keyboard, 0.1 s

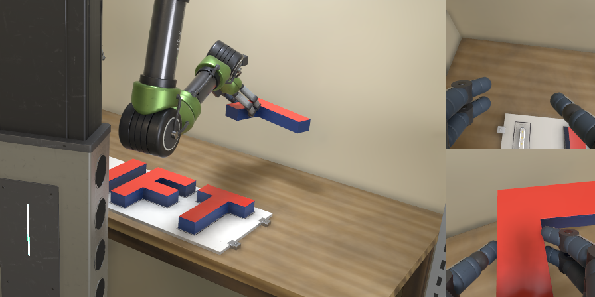R 103 593 1775, 52 72 45, 66 -1 -75, 40, tips 0 -28 145, 12 29 147, -12 28 147. L -325 495 1841, 37 71 60, 85 -1 -52, 62, tips 0 40 146, 12 -39 147, -12 -39 147. Base. Camera 796, 3 38 93, 100 -7 0

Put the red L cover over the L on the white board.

R> a25 w5 q5 x15
